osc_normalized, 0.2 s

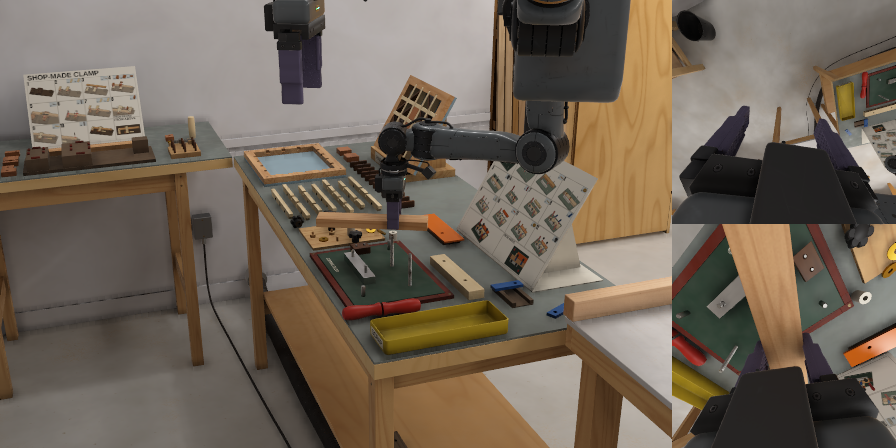R 367 -334 127, 0 0 -100, 6 -100 0, 49. L 371 466 632, 0 0 -100, 0 -100 0, 94. Base. Camera 62 1597 883, 21 -91 -36, -98 -22 -2

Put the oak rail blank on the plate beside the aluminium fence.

[-0.005, 0.104, -0.003, 0.004, -0.005, -0.230, 0.15, 0.000, 0.000, 0.000, 0.000, 0.000, 0.000, -1.00, 0.000, 0.000, 0.000]
